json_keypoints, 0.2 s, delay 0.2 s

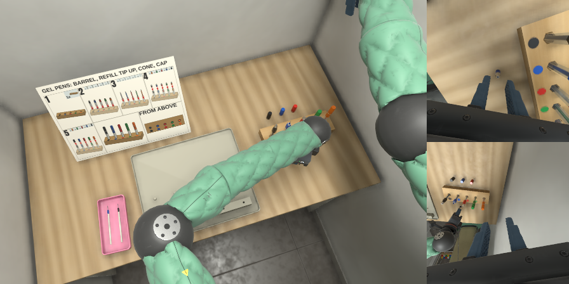R 993 -385 413, -30 -8 -95, 28 -96 0, 30. L 748 -170 64, 0 0 -100, 80 -60 0, 28. Base. Camera 534 220 1068, 34 -14 -93, -38 -92 0
{"right": {"points": [1028.8, -375.2, 527.6, 986.2, -361.2, 413.6, 1000.1, -408.8, 413.3]}, "left": {"points": [748.3, -170.0, 184.4, 767.2, -184.2, 64.3, 728.5, -155.4, 64.5]}, "base": [0.0, 0.0, 0.000]}

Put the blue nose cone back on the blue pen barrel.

{"right": {"points": [1028.7, -375.3, 527.7, 986.1, -361.2, 413.7, 1000.0, -408.8, 413.4]}, "left": {"points": [748.1, -170.7, 149.8, 767.0, -184.8, 29.7, 728.4, -156.0, 29.9]}}
